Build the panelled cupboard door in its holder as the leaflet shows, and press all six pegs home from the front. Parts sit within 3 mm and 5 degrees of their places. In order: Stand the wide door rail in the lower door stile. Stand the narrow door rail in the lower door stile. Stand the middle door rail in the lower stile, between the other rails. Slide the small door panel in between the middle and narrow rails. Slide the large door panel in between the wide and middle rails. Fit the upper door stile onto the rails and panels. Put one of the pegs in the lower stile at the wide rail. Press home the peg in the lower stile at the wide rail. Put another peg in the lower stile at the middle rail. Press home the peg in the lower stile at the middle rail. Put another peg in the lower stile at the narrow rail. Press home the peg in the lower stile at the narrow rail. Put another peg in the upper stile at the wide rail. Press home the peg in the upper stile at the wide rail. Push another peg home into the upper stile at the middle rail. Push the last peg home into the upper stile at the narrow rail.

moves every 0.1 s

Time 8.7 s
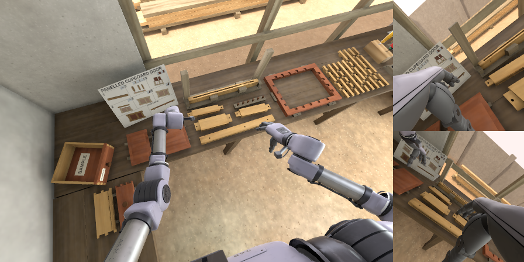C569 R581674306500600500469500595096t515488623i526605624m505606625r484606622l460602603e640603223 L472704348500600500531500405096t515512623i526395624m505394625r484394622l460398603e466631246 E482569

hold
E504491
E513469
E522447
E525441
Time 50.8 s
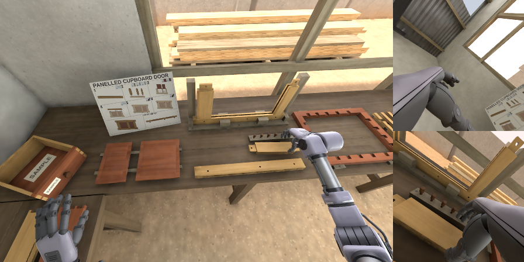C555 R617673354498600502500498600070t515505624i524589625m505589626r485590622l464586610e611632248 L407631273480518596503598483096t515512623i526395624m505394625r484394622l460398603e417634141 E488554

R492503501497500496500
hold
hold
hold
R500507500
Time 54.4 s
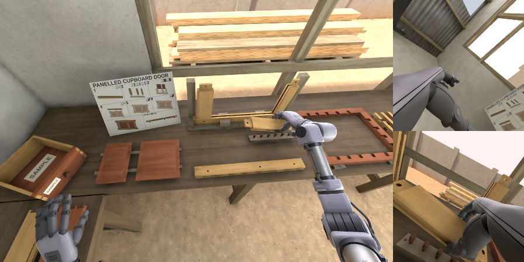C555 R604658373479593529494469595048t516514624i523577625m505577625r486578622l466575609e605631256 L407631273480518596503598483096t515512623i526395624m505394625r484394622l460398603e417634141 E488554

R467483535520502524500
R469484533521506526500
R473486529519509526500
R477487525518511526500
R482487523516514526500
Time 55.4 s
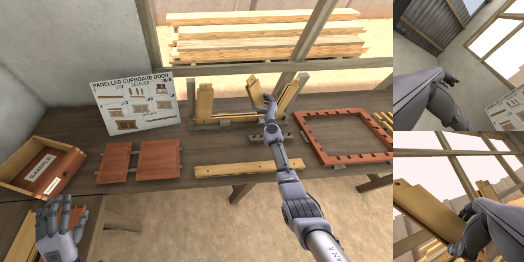C555 R581641401457515589576453545047t514514624i523576625m505577625r486579622l466574609e581635267 L407631273480518596503598483096t515512623i526395624m505394625r484394622l460398603e417634142 E488554

R491500506504518525500
R492503504502517524500
R493505501501516521500
R493506500500515518500
R493505499499512515500t507551481l500496500
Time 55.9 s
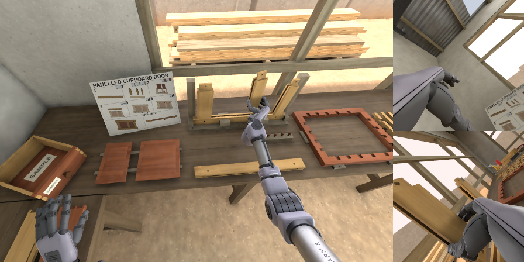C555 R578643403483500599598487517047t514514624i523576625m505577625r486579622l466573609e568635271 L407631273480518596503598483096t515512623i526395624m505394625r484394622l460398603e417634142 E488554

R494504499499510512500l499496500
R496504499499507509500t507551480l499496500
R496503499499506507500l499496500
R498502499499503504500l499497500
Rl499497500
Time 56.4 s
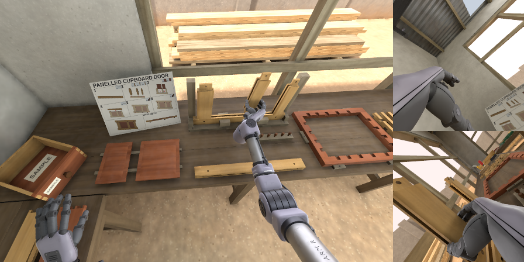C555 R577645402494500600600501506047t515514624i523576625m505577625r486579622l467573609e563633273 L407631273480518596503598483096t515512623i526395624m505394625r484394622l460398603e417634142 E488554

Rl499497500
Rl499497500
Rl499497500
Rl498497500
R500501501499501499500l498497500
R500502501498502498500l498497500
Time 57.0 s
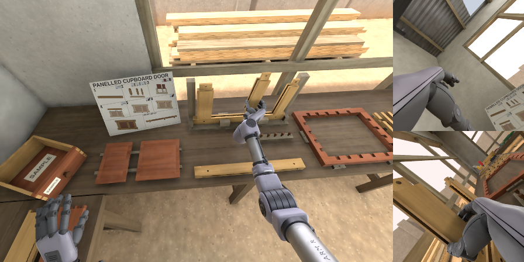C555 R577645402494501600600500506047t515514624i523576625m505577625r486579622l467573609e563633273 L407631273480518596503598483096t515512623i526395624m505394625r484394622l460398603e416634142 E488554

R500502501497502497500l498497500
R500503501497502497500l498497500
R500504501498501498500l498497500
R500504501498501499500l498497500
R500504501i498472493l498497500
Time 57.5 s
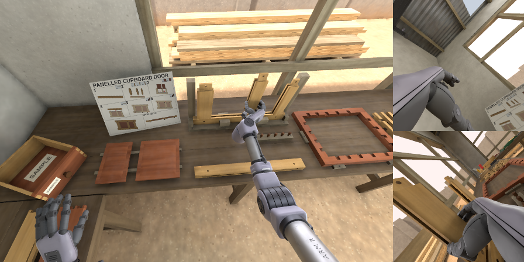C555 R577647402497506600600496503047t515514624i523576625m505577625r486579622l467573609e562632275 L407631273480518596503598483096t515512623i526395624m505394625r484394622l460398603e417634142 E488554

R500505501l498497500
R500505500l497497500
R500505500l497497500
R500505500i498472492l497497500
R499506500l497497500
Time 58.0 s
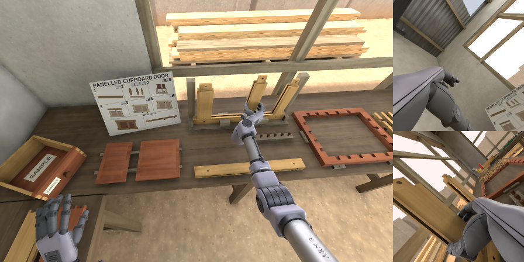C555 R577650402497506600600496503047t515514624i523577625m505577625r486579622l467573609e561631275 L407631273480518596503598483096t515512623i526395624m505394625r484394622l460398603e417634142 E488554

R500505501l497497500
R500505501l497497500
R500504500t506551480l497497500
R500505500l497497500
R500506500l497497500
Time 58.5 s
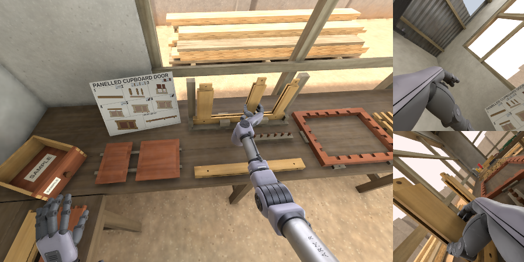C555 R577653402497506600600496503047t515514624i523577625m505577625r486579622l467573609e559630276 L407631273480518596503598483096t515512623i526395624m505394625r484394622l460398603e417634142 E488554

R500505501l497497500
R500505501500500500500l497497500
R500505501l496497500
R500505500l496497500
R500505500m500481495l496497500
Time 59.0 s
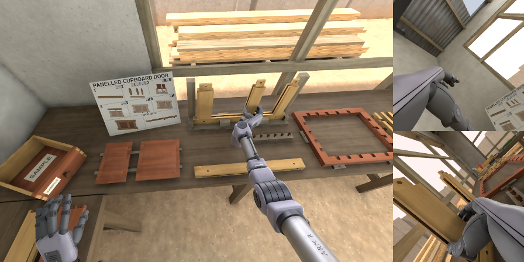C555 R577656402497506600600496503047t516514624i523577625m505577625r486578622l467572609e558628278 L407631273480518596503598483096t515512623i526395624m505394625r484394622l460398603e417634142 E488554

R500504500l496497500
Rl496497500
R499500501l496497500
Rl496497500
Rl496497500
Rl496497500
Rl496497500
Rt504540488i499478495m500486496r501492498l497497500
